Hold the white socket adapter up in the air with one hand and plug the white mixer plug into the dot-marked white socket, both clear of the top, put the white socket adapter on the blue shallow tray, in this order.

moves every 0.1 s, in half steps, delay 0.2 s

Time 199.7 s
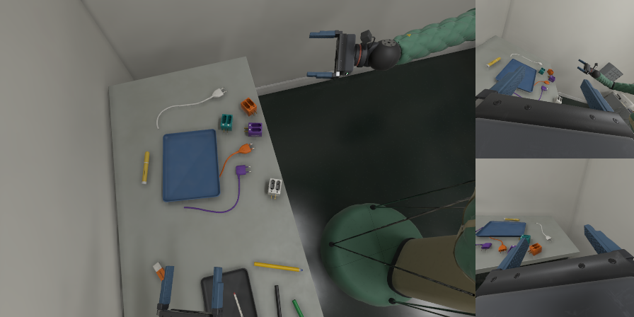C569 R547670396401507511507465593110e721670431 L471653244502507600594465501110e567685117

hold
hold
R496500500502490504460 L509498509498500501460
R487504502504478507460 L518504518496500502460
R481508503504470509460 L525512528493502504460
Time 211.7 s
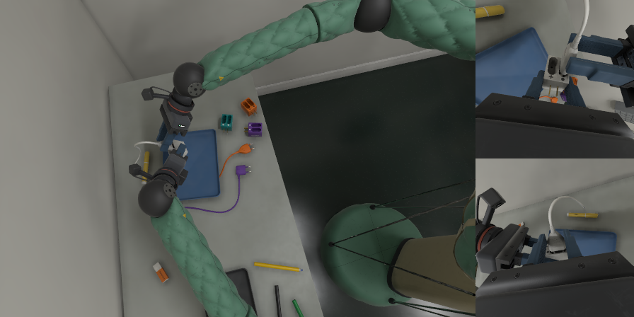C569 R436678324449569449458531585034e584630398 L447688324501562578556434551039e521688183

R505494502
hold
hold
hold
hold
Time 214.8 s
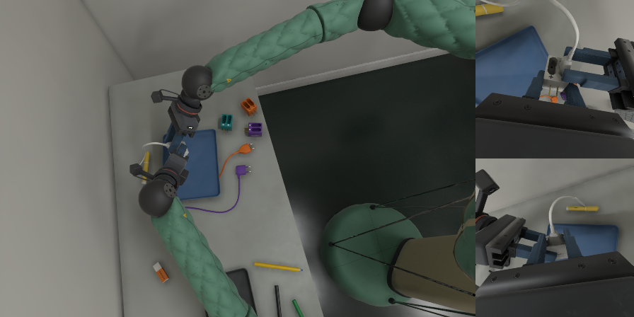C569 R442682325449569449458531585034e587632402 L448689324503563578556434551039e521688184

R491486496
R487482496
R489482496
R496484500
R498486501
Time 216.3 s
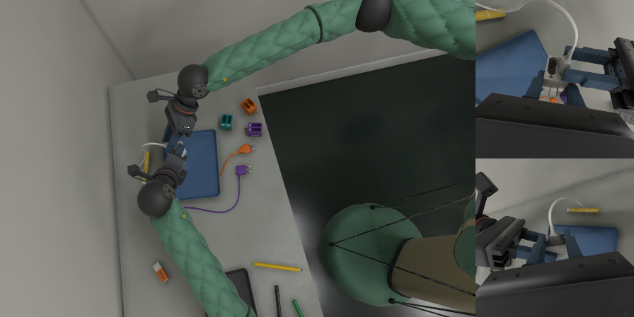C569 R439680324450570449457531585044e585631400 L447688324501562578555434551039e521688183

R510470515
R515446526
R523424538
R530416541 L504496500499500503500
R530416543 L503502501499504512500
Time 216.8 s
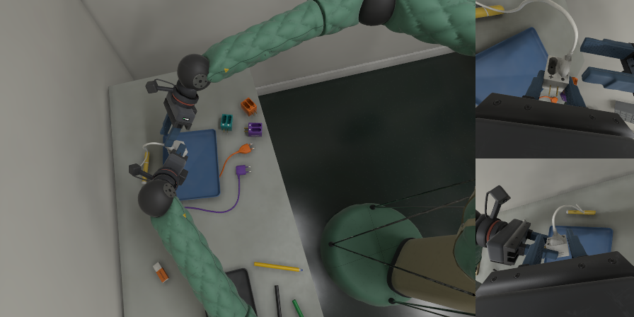C569 R441672328450570449457531585044e587629403 L447688324501562578556434551039e521688184

R529424539 L503508501500508522500
R522440531 L503514501500510531500
R517458521 L505516502500510536500
R510478511 L504516504501510538500
L504516503501512538500
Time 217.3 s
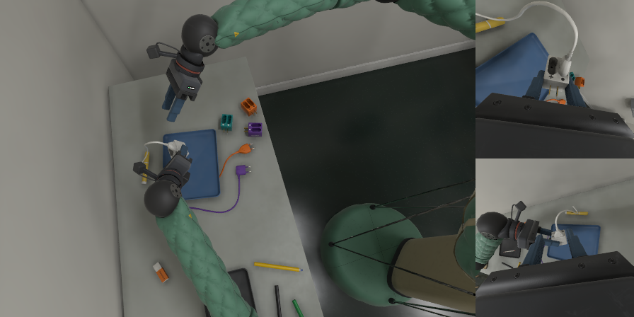C569 R447654338449570449457531585044e593619412 L447691324495562578569445548039e522688182

L504514503501512538500
L505514502499512538500
R504496500 L506516504499510538500
L505516502501510538500
L506524504500510536500
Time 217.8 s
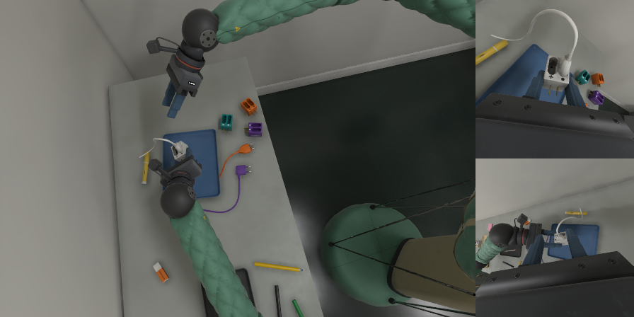C569 R447653339450570449457531585044e594618413 L448696325483559579588473540039e525690177

L505538502501510533500
L504562503499508525500
L504580503499506516500
L504584503500502509500
L503572501
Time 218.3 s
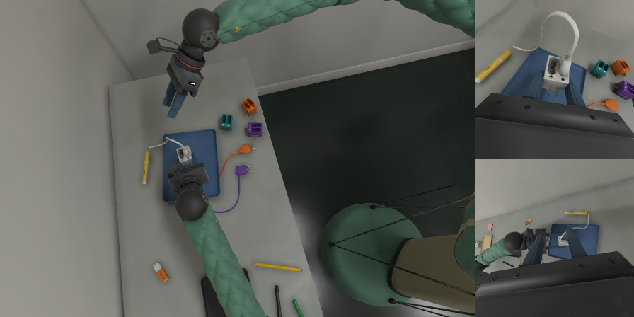C569 R448653339450570449457531585044e594618413 L449708325474553581595498532039e529693174

L504552498
L504530498
L504512498
L503502501
hold
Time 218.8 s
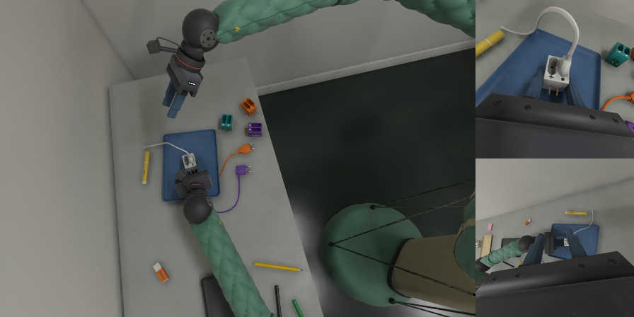C569 R448653339450570449457531585044e594618413 L448723325473552581595500531039e534698175

hold
hold
L503498501500500500522
hold
hold
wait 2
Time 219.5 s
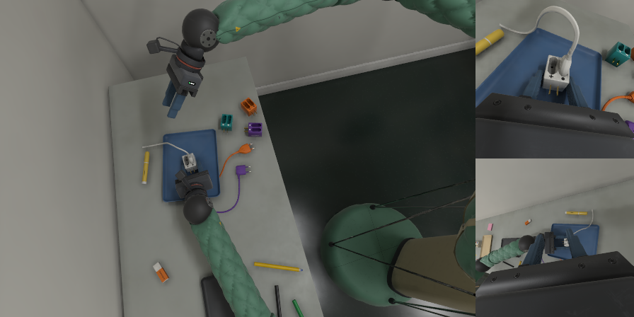C569 R448653339450570449457531585044e594618413 L448723325473552581595500531056e534698175

L509486487
L517470462
L521450445
L523430439
L520416441
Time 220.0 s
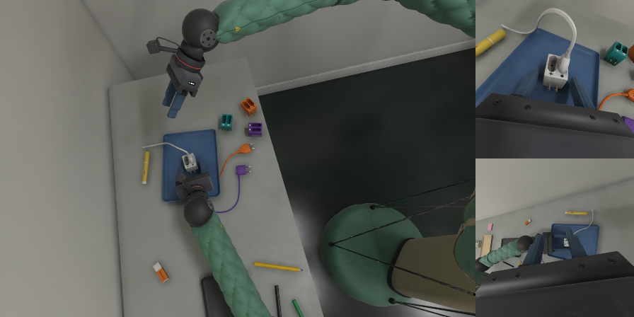C569 R448653339450570449457531585044e594618413 L450721322473552581595500532061e534697171

L520414445
L517424458
L514444470
L509462482
R503496501
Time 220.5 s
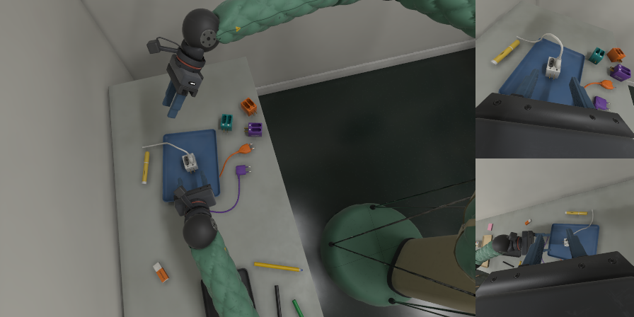C569 R448653339450570449457531585044e594618413 L455702307473552581595500532061e534688155

hold
hold
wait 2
R504496500
L504494503
hold
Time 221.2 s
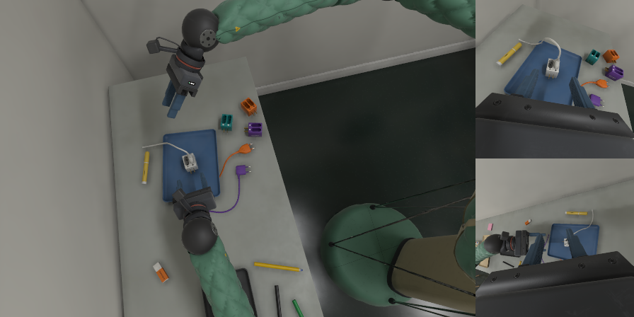C569 R448653339450570449457531585044e594618413 L455698305473552581595500532061e534686152

hold
hold
hold
hold
hold
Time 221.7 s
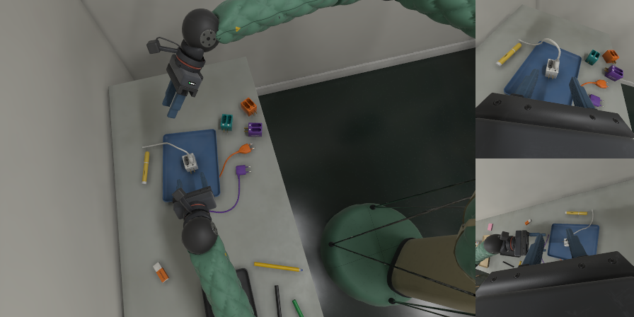C569 R448653339450570449457531585044e594618413 L455698305473552581595500531061e534686152

hold
hold
hold
hold
hold
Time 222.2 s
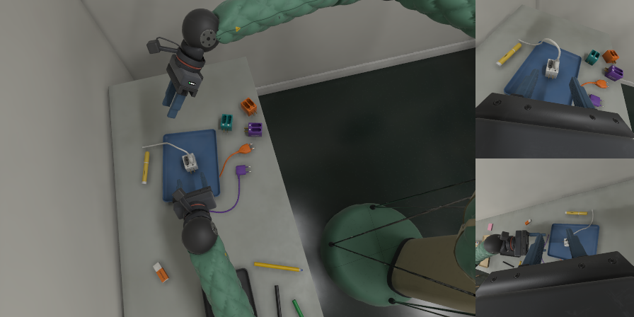C569 R448653339450570449457531585044e594618413 L455698305473552581595500531061e534686152

done
